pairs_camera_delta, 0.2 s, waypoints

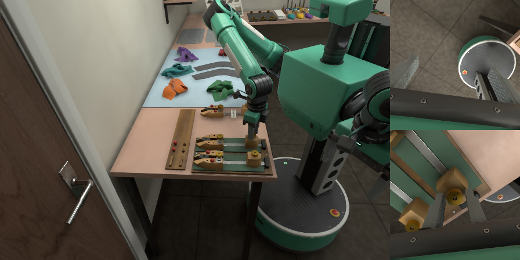R 230 14 904, 7 77 63, 58 -54 61, 32. L 354 101 526, 7 77 63, -37 -56 74, 110. Base. Camera 1492, -7 -78 -63

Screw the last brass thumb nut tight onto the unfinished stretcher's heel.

R: position x=+0 y=+1 z=+0 rotation rx=+0.0 ry=-0.2 rz=-0.1 grip=+1 | L: position x=+0 y=+0 z=+0 rotation rx=-0.1 ry=+0.0 rz=+0.0 | base forward=+0 left=+0 turn_left=+0.0
